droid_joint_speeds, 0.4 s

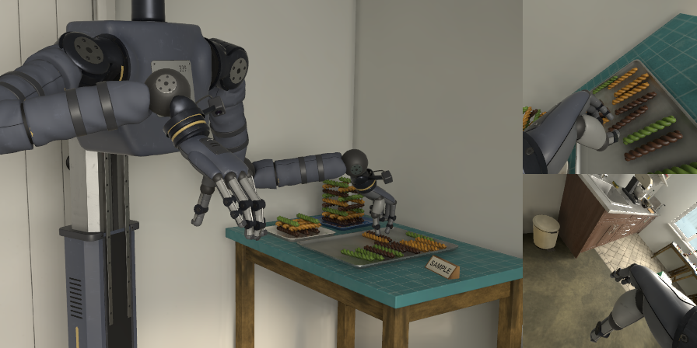R joints 37 69 -36 125 -129 76 -133, 490 -307 283, 0 0 -100, 100 0 0, 96, tips 15 -12 123, 21 106 124, 4 106 125, -13 107 122, -28 104 102. L joints -16 25 42 95 6 -69 40, 298 657 56, -1 0 -100, -30 -96 0, 10, tips 15 -29 125, 15 -65 126, 7 -43 74, -10 -41 66, -22 -39 60. Torso joints 790. Base. Camera 1151 -1181 541, -56 81 -16, 82 57 0

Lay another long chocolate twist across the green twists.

[0.00, 0.00, 0.00, 0.00, 0.00, 0.00, 0.00, 0.00, 0.000, 0.000, 0.000, 0.000, 0.000, 0.000, 0.000, 0.000, 0.000, 0.000, 0.000, 0.000, 0.000, 0.000, 0.000, 0.13, 0.03, -0.11, -0.16, -0.08, 0.05, 0.08, 0.89, 0.000, 0.000, 0.000, 0.000, 0.000, 0.000, 0.000, 0.000, 0.000, 0.000, 0.000, 0.000, 0.000, 0.000, 0.000, 0.000, 0.000, 0.000, 0.000]
